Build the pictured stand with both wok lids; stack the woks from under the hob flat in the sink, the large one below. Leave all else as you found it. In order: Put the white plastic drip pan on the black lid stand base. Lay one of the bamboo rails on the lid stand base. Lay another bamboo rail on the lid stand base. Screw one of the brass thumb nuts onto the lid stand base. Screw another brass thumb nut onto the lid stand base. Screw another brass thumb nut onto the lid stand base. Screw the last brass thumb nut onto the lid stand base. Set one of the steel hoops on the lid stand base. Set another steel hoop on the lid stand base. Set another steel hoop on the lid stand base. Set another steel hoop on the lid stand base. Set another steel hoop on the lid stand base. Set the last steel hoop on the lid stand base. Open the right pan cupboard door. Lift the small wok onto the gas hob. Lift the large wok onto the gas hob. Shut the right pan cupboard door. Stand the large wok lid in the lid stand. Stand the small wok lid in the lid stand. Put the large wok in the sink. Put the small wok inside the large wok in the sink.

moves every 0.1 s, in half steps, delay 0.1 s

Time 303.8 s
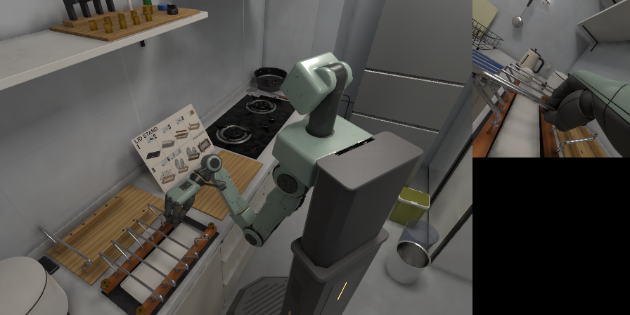C539 R442709409468586461442449436000t520552647i531560650m508560648r487551567e522737418

R500524500
R500516500
Rt503519492
R500502500i498488495
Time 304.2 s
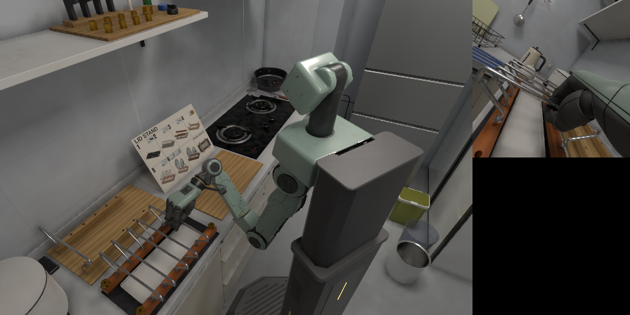C539 R442714409468586461442449436000t519553646i530561650m507559648r487551567e525738416

hold
Rt502516494i498490496m500494497r500501499
Rt501508497i499495498m500498499r500501498
Rt501504498i499497499m500499500r500501498
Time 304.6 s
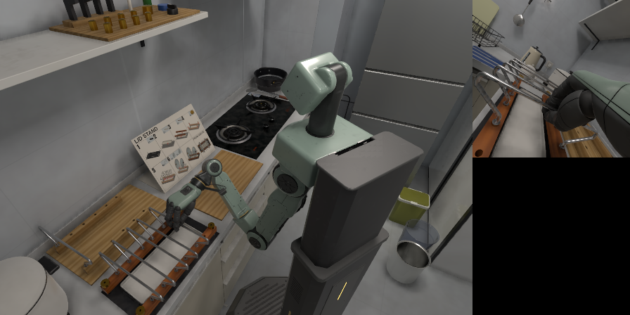C539 R442715409468586461442449436000t520553647i531561650m507559648r487552567e525738416

Rt501500499i499501499m501503500r500499501
Rt500490501i501508500m501511501r500499507
Rt500484502i500510500m501513501r500497509
Ri501510500m500514502r500496509
